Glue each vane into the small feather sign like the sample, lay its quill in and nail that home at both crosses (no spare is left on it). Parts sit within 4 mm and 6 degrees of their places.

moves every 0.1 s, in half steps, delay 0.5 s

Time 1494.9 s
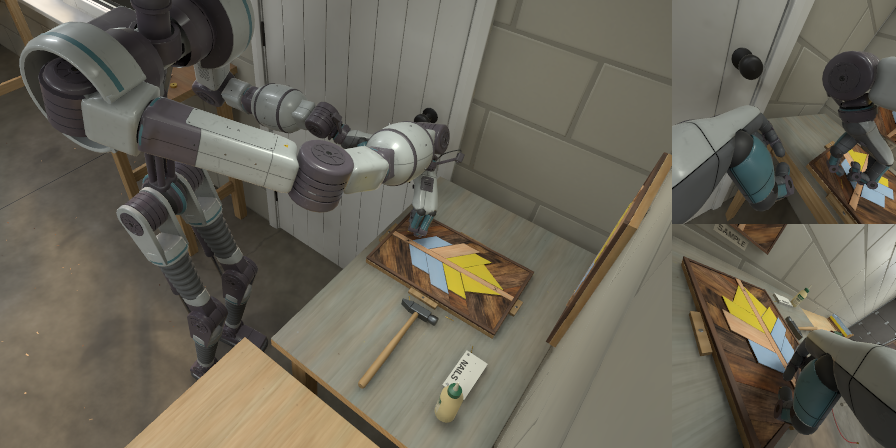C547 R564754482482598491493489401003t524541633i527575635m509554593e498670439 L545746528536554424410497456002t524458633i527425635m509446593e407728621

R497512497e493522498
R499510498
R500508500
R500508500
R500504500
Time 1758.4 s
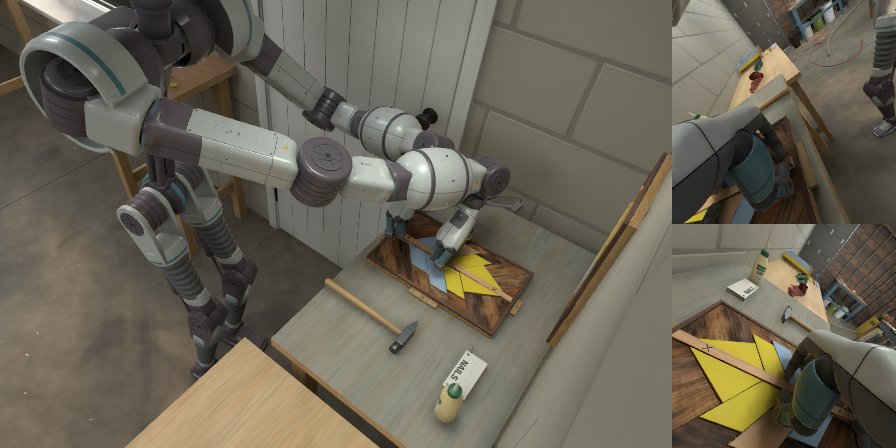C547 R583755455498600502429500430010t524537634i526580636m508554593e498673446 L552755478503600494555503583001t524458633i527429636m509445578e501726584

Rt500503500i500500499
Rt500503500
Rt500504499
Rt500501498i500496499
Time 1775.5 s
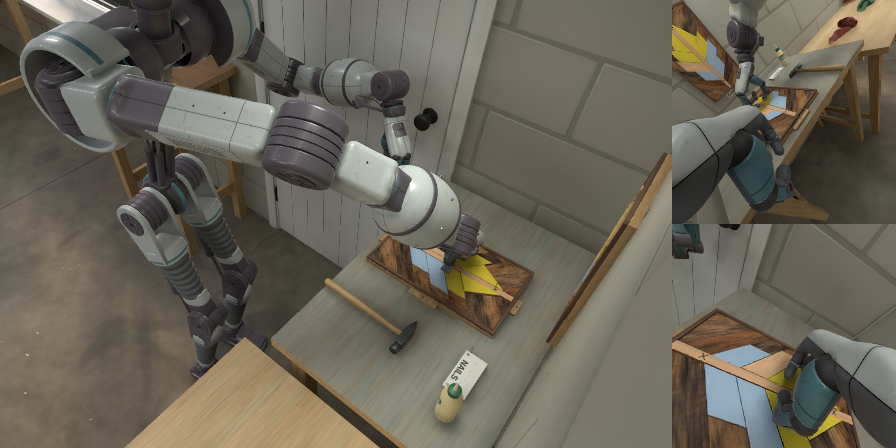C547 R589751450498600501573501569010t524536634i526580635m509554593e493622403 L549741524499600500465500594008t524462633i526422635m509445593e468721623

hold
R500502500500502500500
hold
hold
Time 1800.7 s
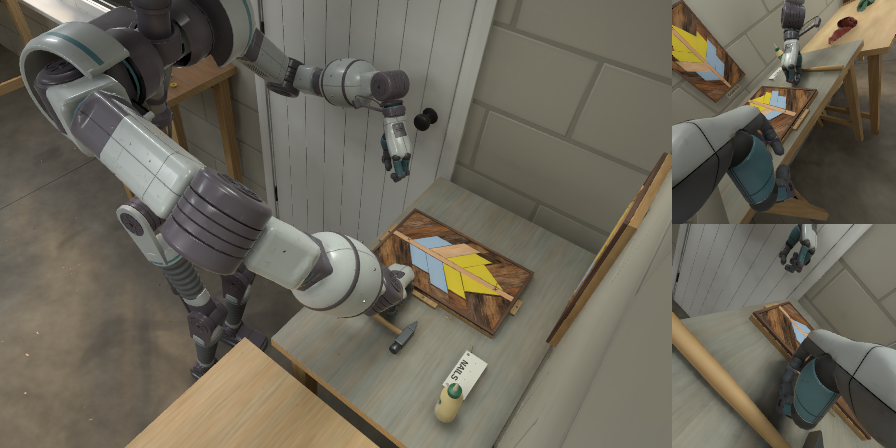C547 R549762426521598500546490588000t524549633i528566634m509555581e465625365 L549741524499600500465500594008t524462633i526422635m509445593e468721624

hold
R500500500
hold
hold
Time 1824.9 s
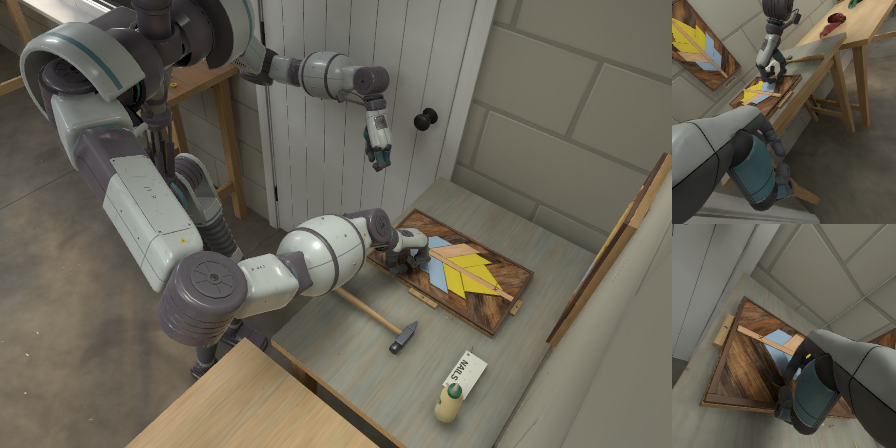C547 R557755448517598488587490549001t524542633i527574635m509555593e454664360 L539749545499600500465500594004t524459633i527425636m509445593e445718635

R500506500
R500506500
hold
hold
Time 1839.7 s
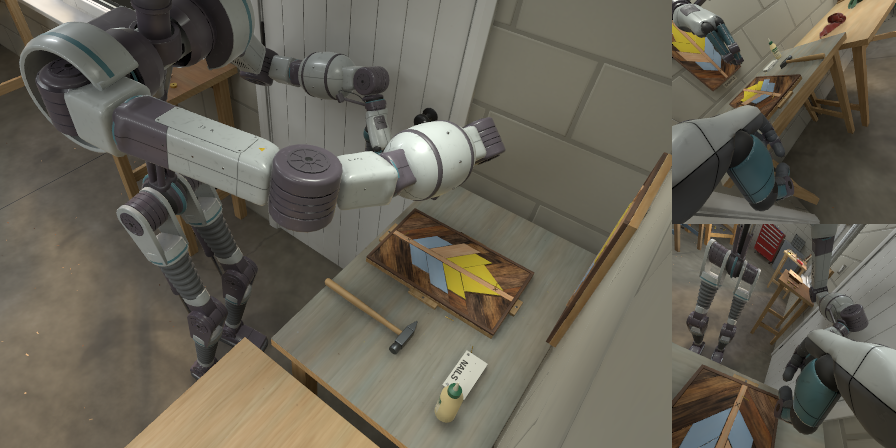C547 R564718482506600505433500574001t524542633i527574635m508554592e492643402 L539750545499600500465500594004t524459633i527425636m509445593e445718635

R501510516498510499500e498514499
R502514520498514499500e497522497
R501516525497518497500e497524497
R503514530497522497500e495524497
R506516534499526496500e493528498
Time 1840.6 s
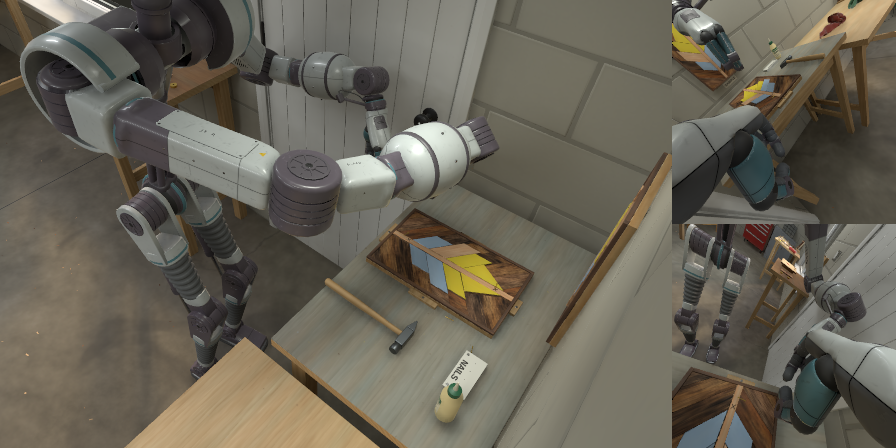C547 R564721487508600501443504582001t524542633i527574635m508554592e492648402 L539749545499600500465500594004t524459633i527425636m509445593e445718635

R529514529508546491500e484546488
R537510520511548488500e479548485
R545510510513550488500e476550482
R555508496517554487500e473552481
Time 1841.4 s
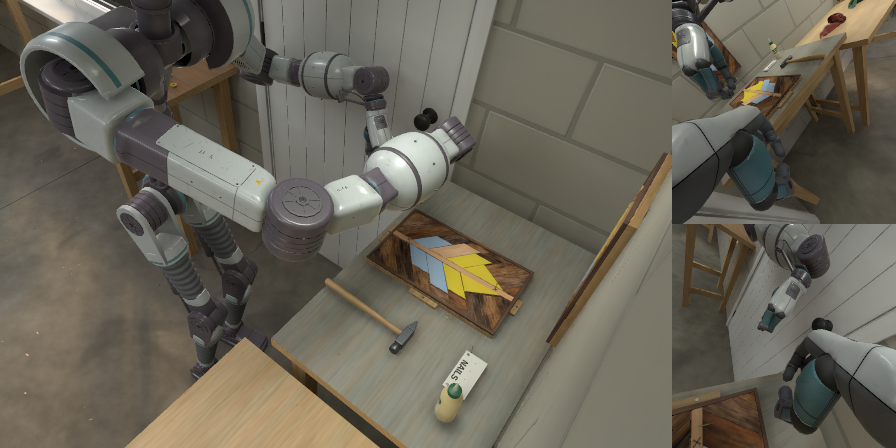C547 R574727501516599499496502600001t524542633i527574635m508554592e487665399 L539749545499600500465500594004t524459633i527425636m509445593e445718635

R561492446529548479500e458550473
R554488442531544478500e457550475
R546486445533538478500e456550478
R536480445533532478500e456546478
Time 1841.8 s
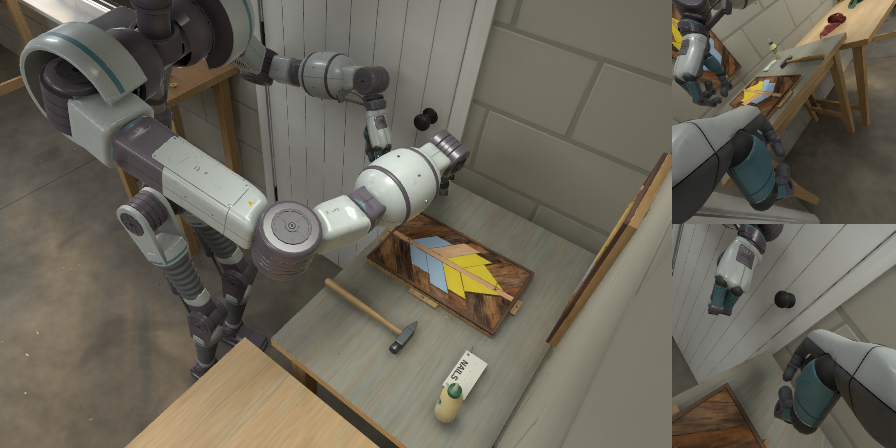C547 R588729497526597504536487592001t524542633i527574635m508554592e481676395 L539750545499600500465500594004t524459633i527425636m509445593e445718635

R526482448533526478500e454546480
R517480451534520480500e455546482
R508478456532516480500e456544486
R501482460528512483500e459540487
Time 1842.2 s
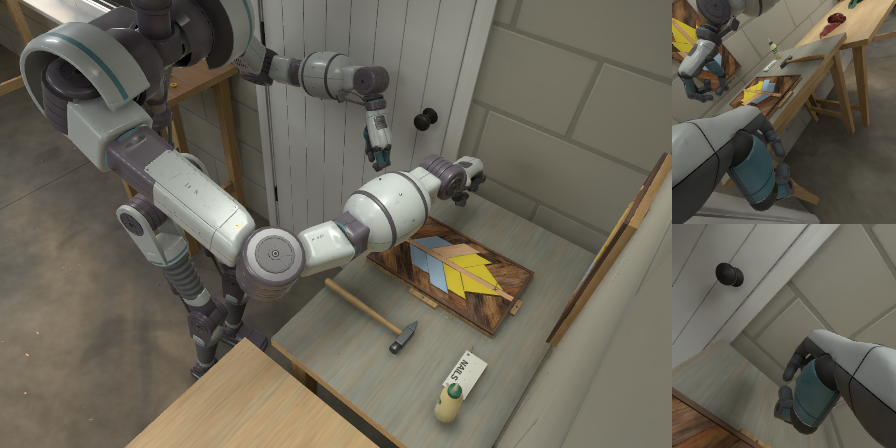C547 R601726486541590514561462569001t524542633i527574635m508554592e473685390 L539749545499600500465500594004t524459633i527425636m509445593e445718635

R495482464526506484500e461536489
R488488468523504485500e462534491
R484492474521500487500
R483490478518498490500
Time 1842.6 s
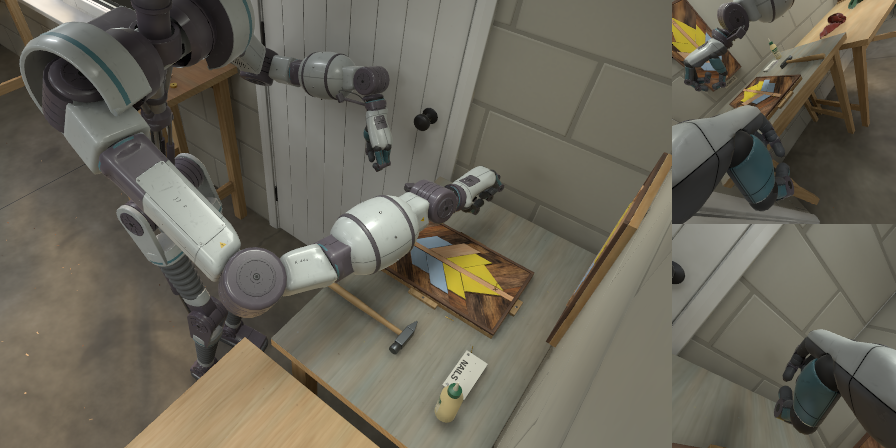C547 R607721476556578526564439546001t524542633i527574635m508554592e464694386 L539749545499600500465500594004t524459633i527425636m509445593e445718635

R482494480516498491500
R481498487513496494500
R484500488511496495500
R487498491509496495500e484512496
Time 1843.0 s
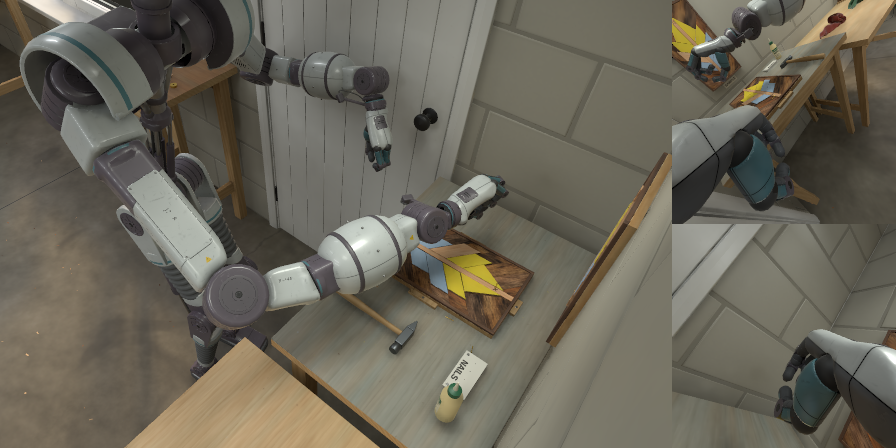C547 R605717470565566537559425530001t524542633i527574635m508554592e456700383 L539749545499600500465500594004t524459633i527425636m509445593e445718635

R488504495506496498500e487514500
R493500496504498499500e492506500
Re496502499
hold
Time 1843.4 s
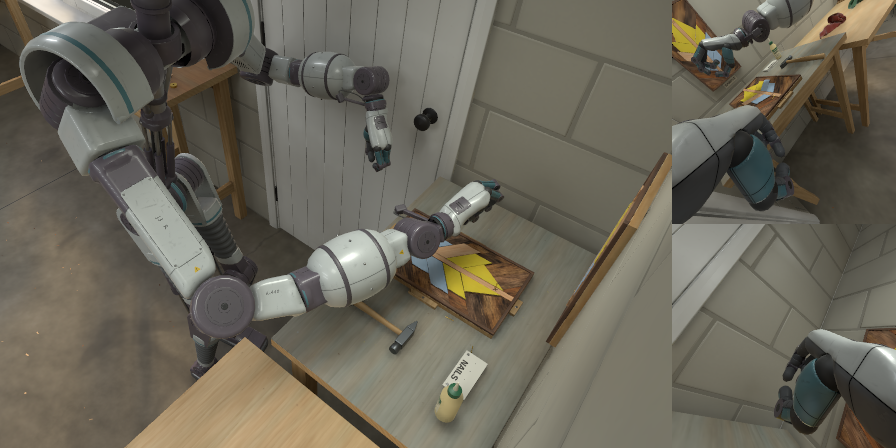C547 R602715466567558546554419523001t524542633i527574635m508554592e451703381 L539749545499600500465500594004t524459633i527425636m509445593e445718635

hold
hold
hold
Rt500499501i499501502m500500501
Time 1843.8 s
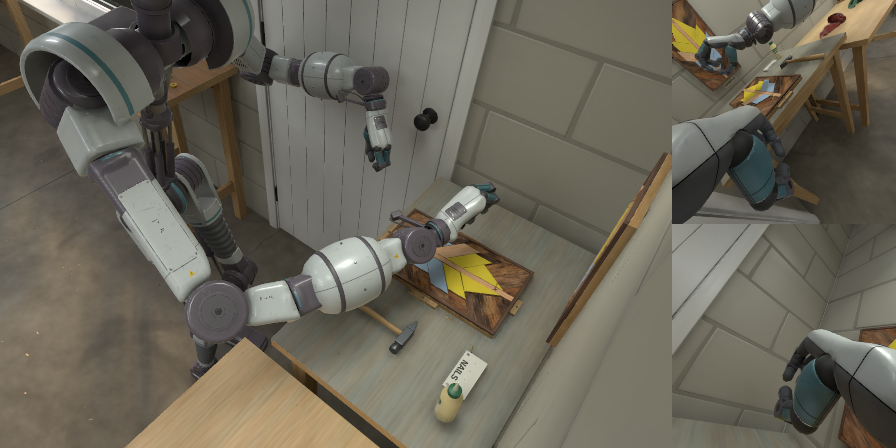C547 R600715465567555549552417520001t524542633i527574635m508554592e449705381 L539749545499600500465500594004t524459633i527425636m509445593e445717635

Rt500492509i499510511m500501508
Rt500476519i498528519m499510534
Rt498457518i502544516m498542555
Rt500459510i507542506m501571549
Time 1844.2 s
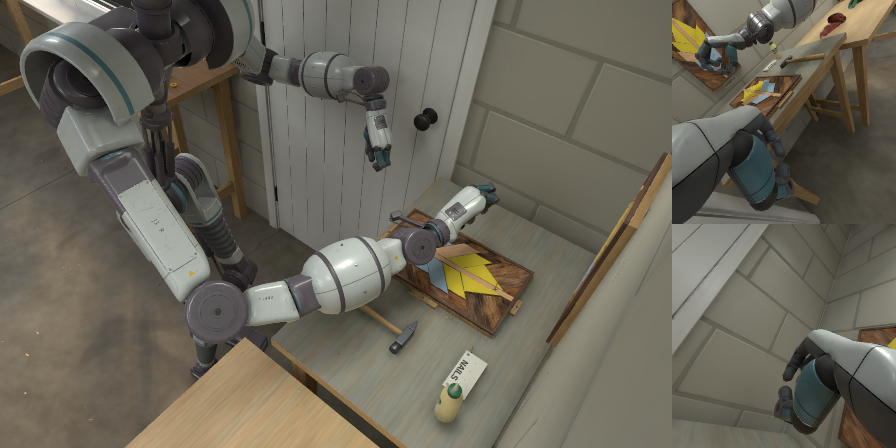C547 R600715465567555549552417520001t524542633i527574635m508554592e449705381 L539749545499600500465500594004t524459633i527425636m509445593e445718635

Rt499471501i507524499m501554526
Rt498486498i505510498m502531503
Rt498493498m501514499
Rt499497499m501509499
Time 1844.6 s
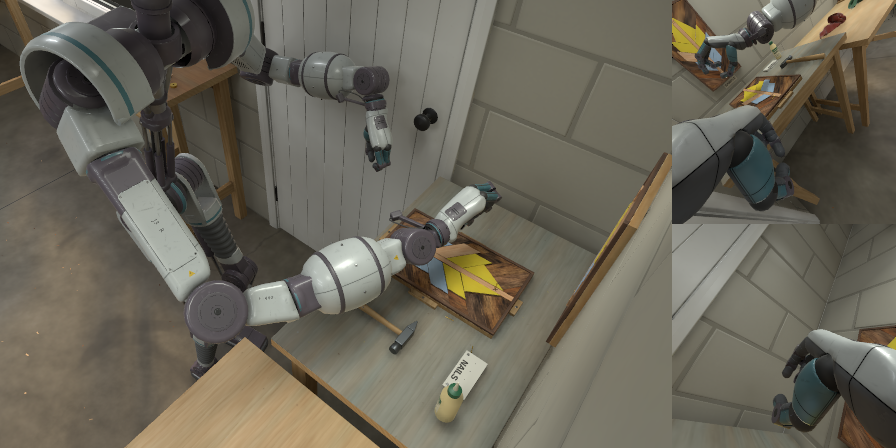C547 R600715465567555549552417520048t524517652i525605655m507566630e449705381 L539749545499600500465500594004t524459633i527425636m509445593e445718635

Rt500501500i501500500m501500500
Rt500505501i501496501m500493500 L505498482501496502500
Rt500508501i500493501m500490500 L514494454499486504500
R501510498t499510501i500491501m500489500 L522492427495478506500
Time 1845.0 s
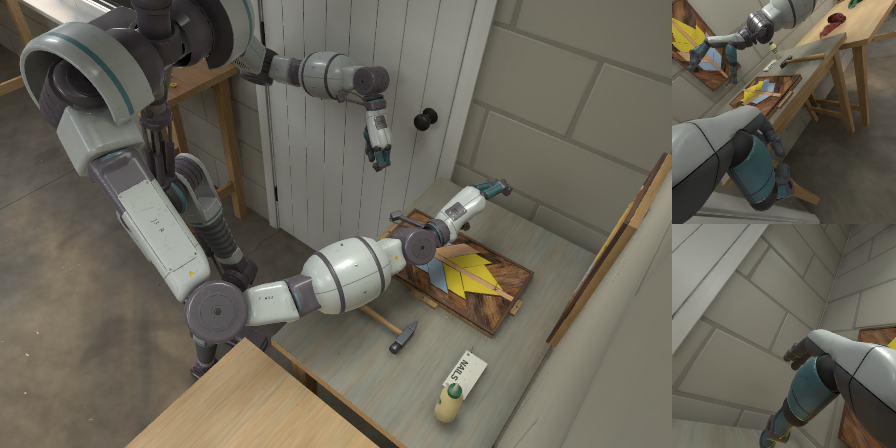C547 R600715465567555549552417520119t522488652i533630654m508626655e449705381 L539749545499600500465500594004t524459633i527425636m509445593e445718635

R501528498t499510500i500491500m500489500 L529490408493472506500
R500542500t500510500i500490500m500489500 L531488399494468508500e549554419
R501542502t500510500i500490500m500489500 L529488395494466508500e548558409
R500540500t500511500i500490500m500489500 L529486395493468506500e546554403
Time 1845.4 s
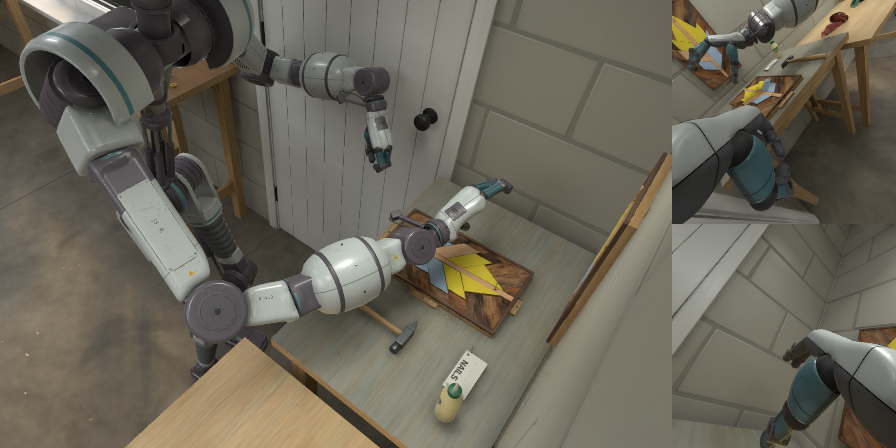C547 R599715466567555549552417520111t522492653i534625655m509622655e449705381 L540749541498600500460499592004t524459633i527425636m509445593e448719632

R498548501t500511500i500490500m500489500 L530488397493468506500e543550400
R500540500t500510500i500490500m500490500 L530488397493468506500e540544394
R499536498t500510500i500490500m500490500 L529492400494468508500e533538394
R500534500t500509500i500490500m500489500 L524500413495474506500e525530409
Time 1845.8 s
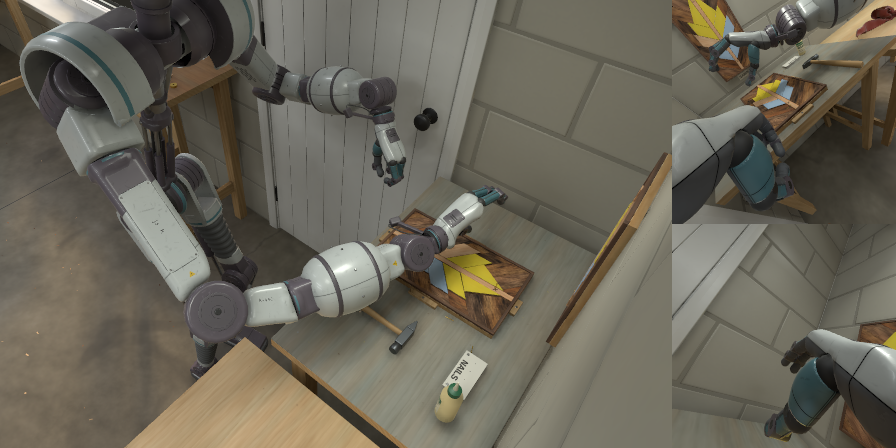C547 R600722465568555549552417520085t522505653i533612655m509608655e448708384 L546747520492600494441500581004t524459633i527425636m509445593e459730617

R500534500t500509500i500489500m500489500 L517514432497484503500e514522433
R499534502t500509500i500489500m500489500 L512530448e501516454
R500528500t500510500i500489500m500495500 L511534459499498498500
R500528500t500510500m500495500 L508536464
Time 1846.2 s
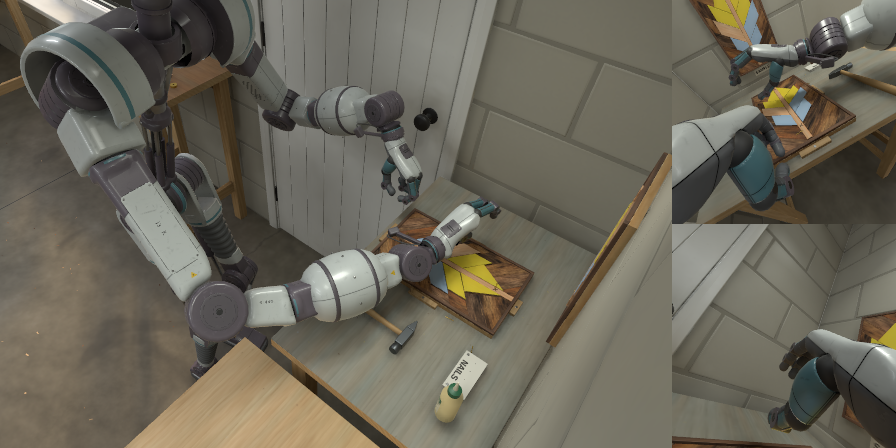C547 R600731465567555550552417520058t521518653i533599655m509594655e447712387 L553745498488599488423499564004t524459633i527425636m509445593e468739594

R498536501t500505500i500493500 L507540469
R500522500t500504500 L506526477
Rt500501499i500498499 L503508491
Rt500505499i500497499m500497499
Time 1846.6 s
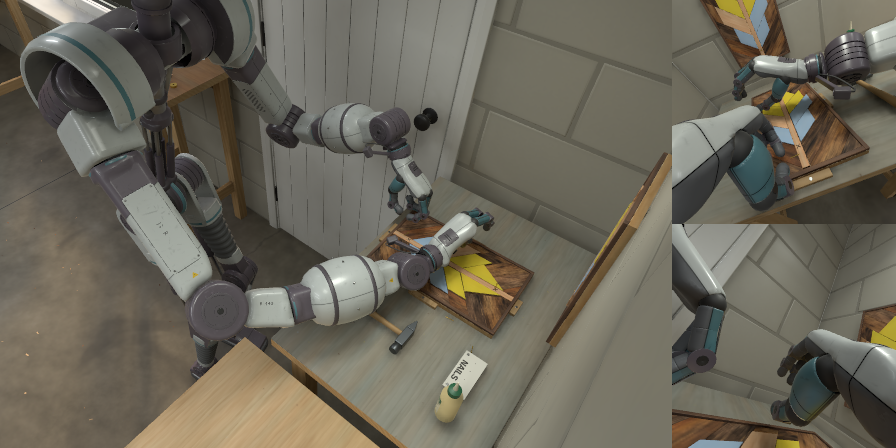C547 R600737465568555550552417520034t521529653i533585655m509582655e447715390 L556749485488598486419498559004t524459633i527425636m509445593e471743583

Rt500502500i500499500m500499500 L498502501
hold
Ri500501500m500501500
hold
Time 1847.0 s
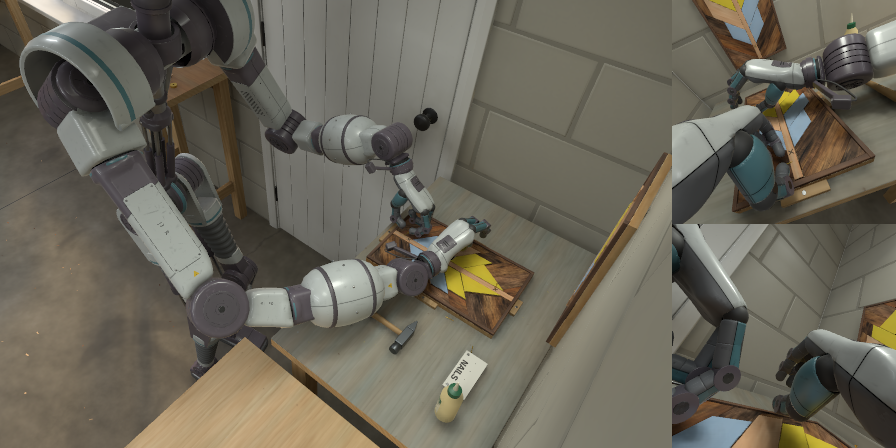C547 R600743465567555550552417520023t522535653i533578655m509579655e447716392 L558755481488598486419498558004t524459633i527425636m509445593e470744579

L500504500500498500500
L502510499500496500500
L502510499
L500508500
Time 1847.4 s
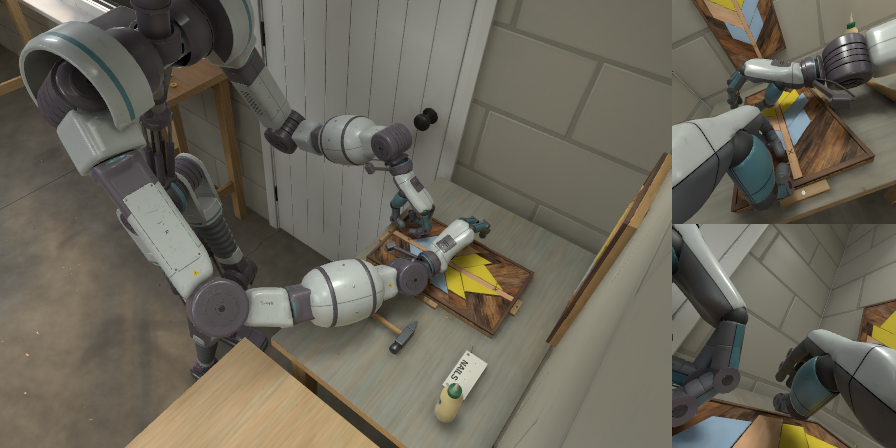C547 R600742465567555549552417520020t522537653i533578655m509578655e447716392 L558755481488598486419499558004t524459633i527425636m509445593e470744579

L500506500
L500506500
hold
hold
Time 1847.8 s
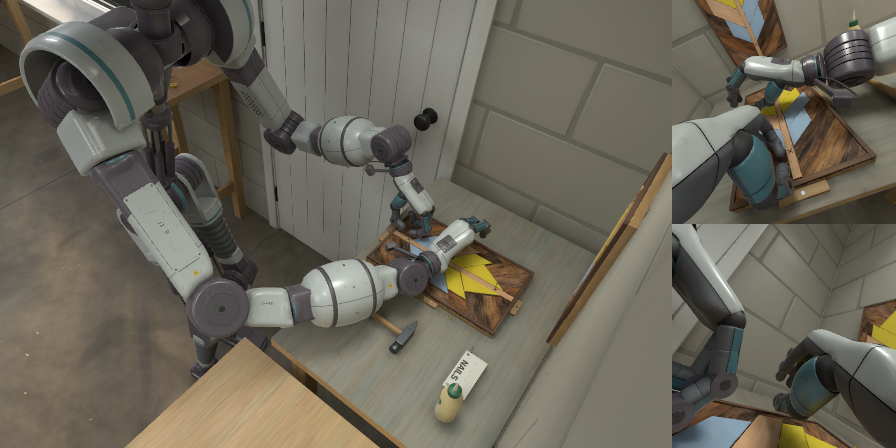C547 R600742465567555549552417520020t522537653i534578654m509578654e447716392 L558756481488598486418498557004t524459633i527425636m509445593e469744579

hold
L500502500
L500504500
hold
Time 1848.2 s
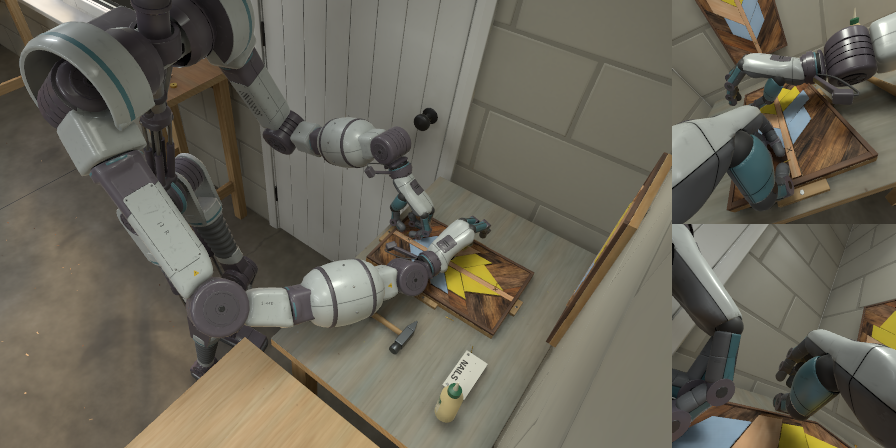C547 R600742465567555549552417520020t522537653i534578654m509578654e447716392 L558757481488598486418499557004t524459633i527425636m509445593e469744579

L500502500
L500504500
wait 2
L500504500
Lt500498500i500502500
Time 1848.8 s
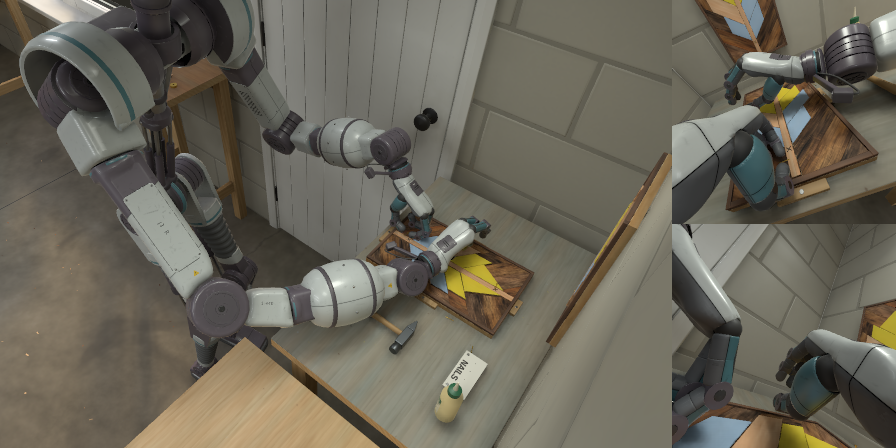C547 R600742465567555549552417520020t522537653i534578654m509578654e447716392 L558758481488598486418499557004t524459633i527425636m509445593e468745579

Lt500495500i500505500
Lt500495500
L498506501t500496500i501505500
Lt500497500i501505500
Lt500497500i501505500
Lt500497500i500504500
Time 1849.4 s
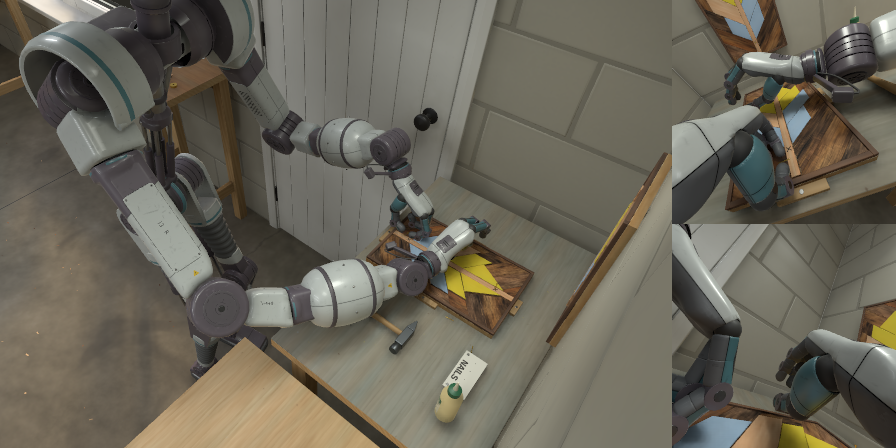C547 R600742465567555549552417520020t522537653i534578654m509578654e447716392 L558758481489598485418499557002t524458633i527425636m509445593e468745579

L499502498t500496500
Lt500500499
Lt501498498i501504498m500500498
Lm500501496
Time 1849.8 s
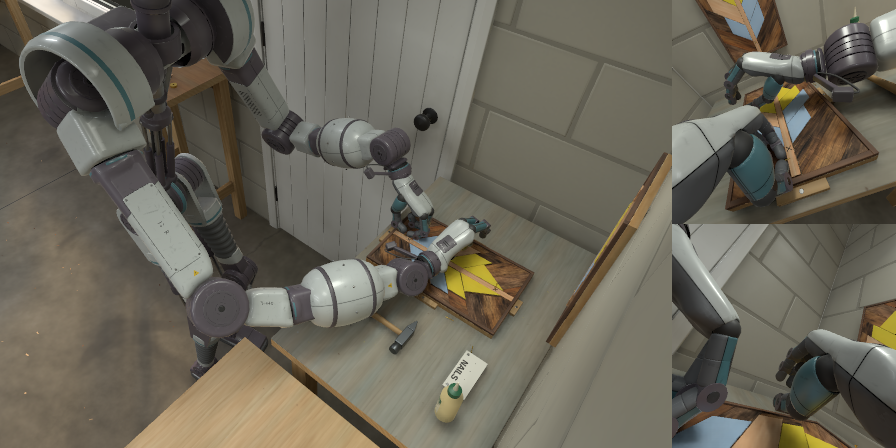C547 R599743465567555549552417520020t522537653i534578654m509578654e447716392 L558759481489598485418499557000t524453633i528432635m509445593e468745579

hold
Lt500498500m500500496
Lm500500496
Lm500500496
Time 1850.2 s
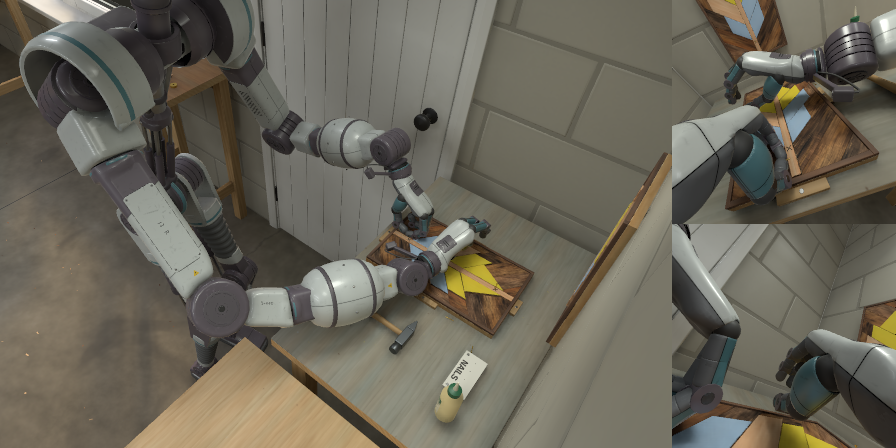C547 R600742465567555549552417520020t522537653i534578654m509578654e447716392 L558759481488598486418499557000t524451633i528434636m509445593e468745579

Lm500500496
hold
Lm500499497
hold
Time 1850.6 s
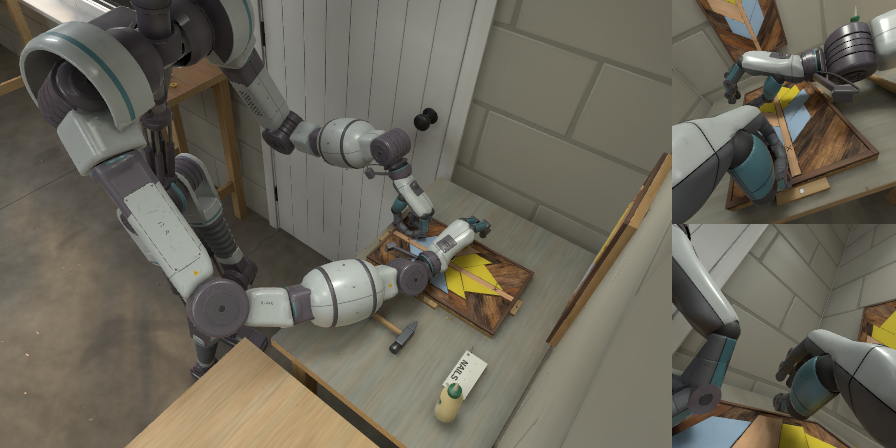C547 R600742465567555549552417520020t522537653i534578654m509578654e447716392 L558759481488598486418499557000t524450632i528435635m509446588e468745579

hold
hold
hold
L499500498
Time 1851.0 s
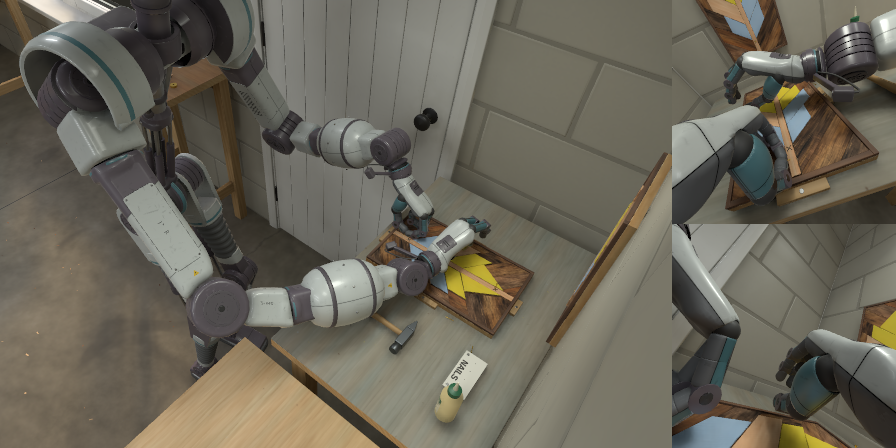C547 R600742465567555549552417520020t522537653i534578654m509578654e447716392 L558758481488598486418499557000t524450632i528435635m509445582e468745579

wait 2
L500498500m500500499
R500500500
hold
Lt500499500i500501500m500500502
Lm500500503
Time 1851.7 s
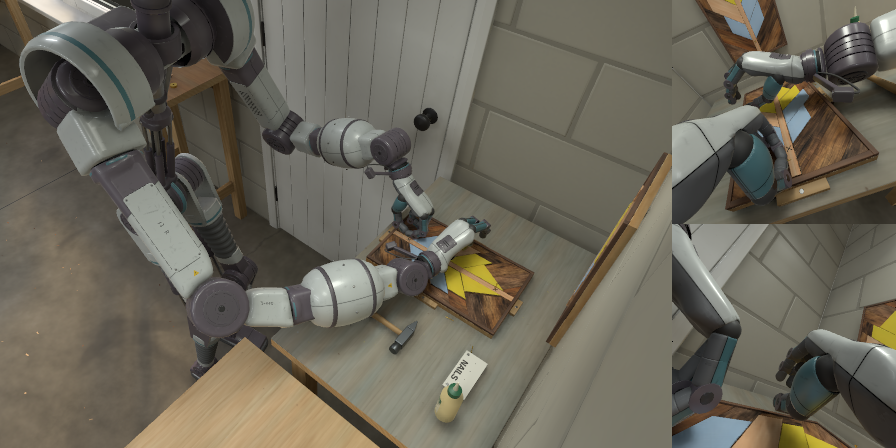C547 R600742465567555549552417520020t522537653i534578654m509578654e447716392 L558758481488598486418499557000t524450632i528435635m509445581e468745579

L498498499m500500503
Lm500500502
L500496500i500502499
L500496500
L500494500
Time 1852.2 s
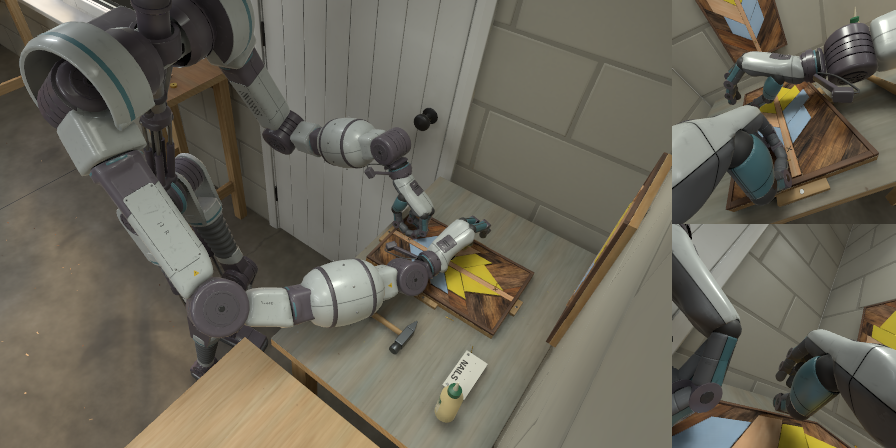C547 R600742465567555549552417520020t522537653i534578654m509578654e447716392 L558758481488598486418499557000t524450633i528435635m509445582e468744579

L500494500
L500492500m500500501
L500492500
L500490500
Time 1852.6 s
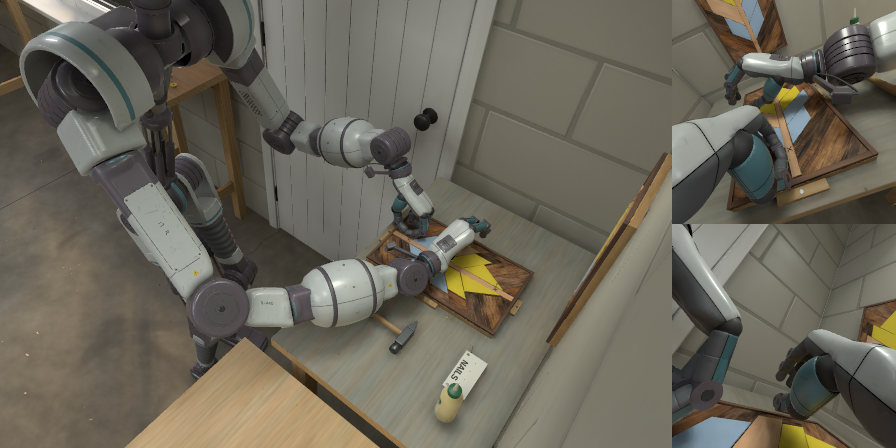C547 R600742465567555549552417520020t522537653i534578654m509578654e447716392 L558757481488598486418499557000t524450633i528435636m509445584e469744579

L500490500
L500494500
hold
hold
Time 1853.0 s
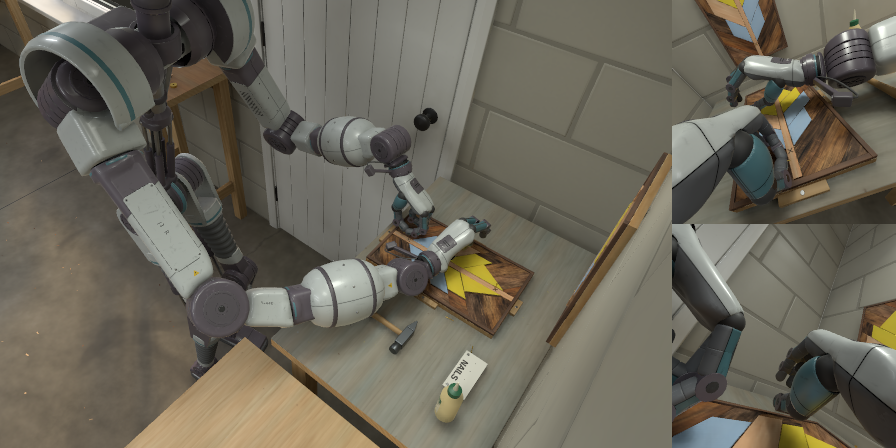C547 R600742465567555549552417520020t522537653i534578654m509578654e447716392 L558756481488598486418499557000t524450633i528435636m509445585e469744579

L499484502
L497470503499500498500
L497468503500504494500
L494476502499508490500
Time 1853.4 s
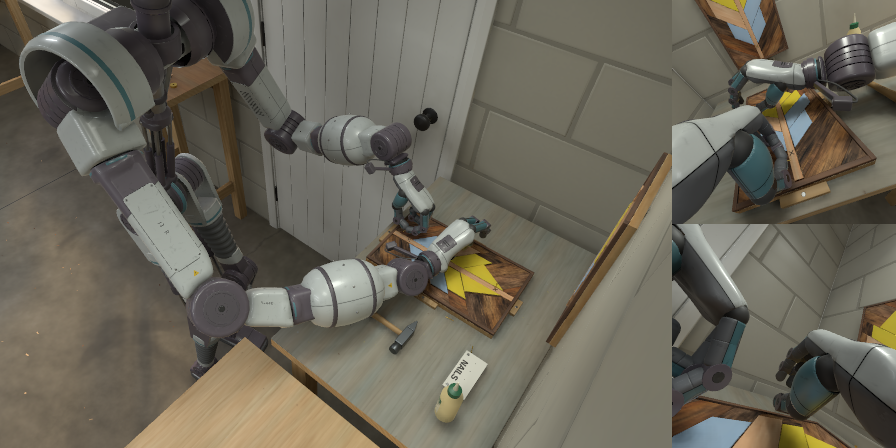C547 R600742465567555549552417520020t522537653i534578654m509578654e447716392 L558754480488598486418499557000t524450633i528435636m509445585e470744579

L494482502499512484500
L494486502498516480500
L492486502498520473500
L492486502498522471500
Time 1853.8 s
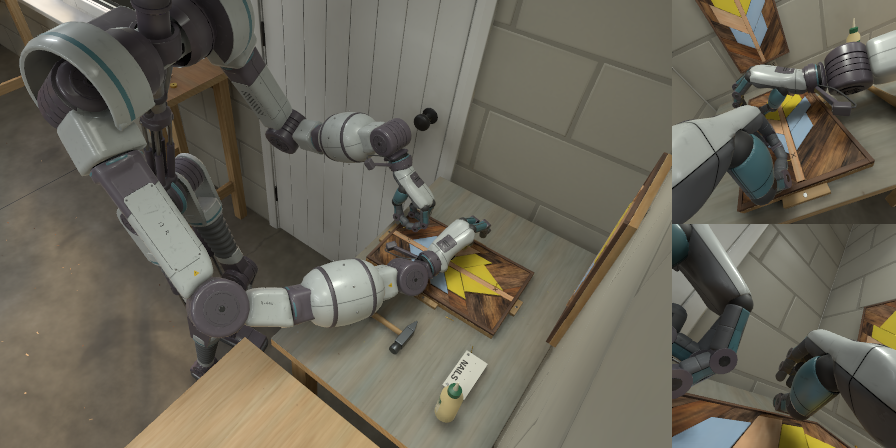C547 R600742465567555549552417520020t522537653i534578654m509578654e447716392 L557750481490598486418500558000t524450633i528435636m509445585e471743580

L490488503498522471500
L493490504496520472500t500498499
L492490502496520472500
L492490502497522470500
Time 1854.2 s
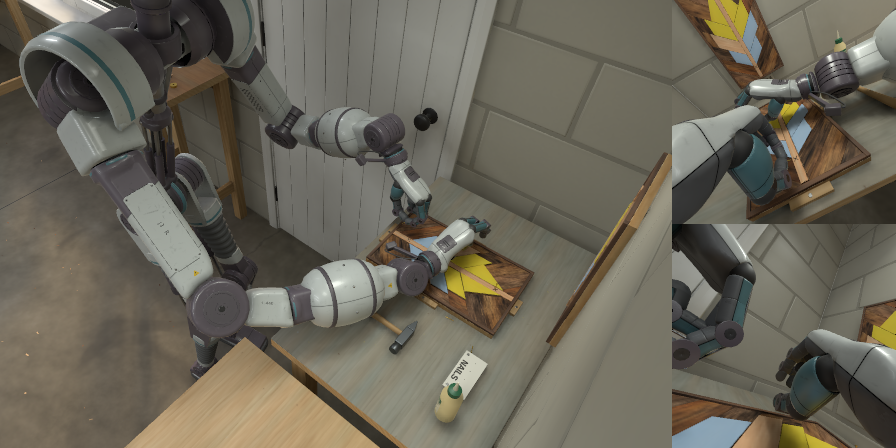C547 R600742465567555550552417520020t522537653i534578654m509578654e447716392 L557746481504599486427513567000t524450633i528435636m509445585e469742586

L492492502497522470500m500500499
L494494502498522471500t501498499
L494496502498522471500i501503499e491480547
L494494502496522472500m500500499
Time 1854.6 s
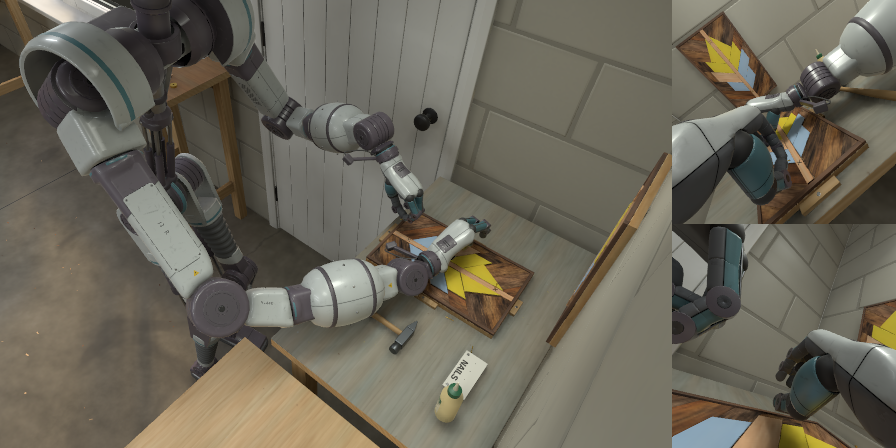C547 R600742465567555550552417520020t522537653i534578654m509578654e447716392 L556743482522596482442528577000t524450633i528435636m509445585e466739596

L494498502496520472500t501497498i501503498m500500498
L496496501497520470500i500503498m500500498
L494500502498522471500m500500498
L496502501498522471500
